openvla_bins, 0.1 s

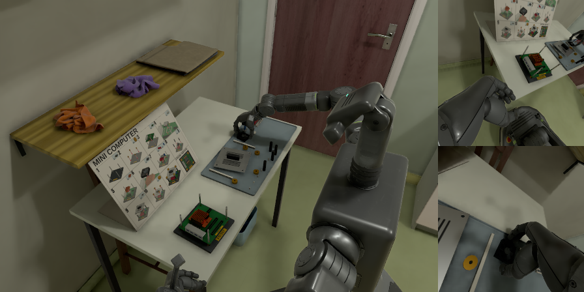R 118 -57 1580, 0 77 63, -78 -40 49, 58, tips 15 10 124, 24 83 125, 6 83 126, -10 40 66, -21 39 59. L -59 380 947, 69 25 68, 68 12 -73, 20, tips 15 -29 124, 21 -64 125, 4 -64 125, -12 -65 122, -27 -67 109. Base. Camera 990, 0 -77 -64

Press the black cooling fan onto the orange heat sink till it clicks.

128 130 129 128 128 128 153 128 128 128 128 128 128 128 128 128 128 128 128 128 128 128 128 128 128 128 128 128 52 128 128 128 128 128 128 128 128 128 128 128 128 128 128 128 128 128 128
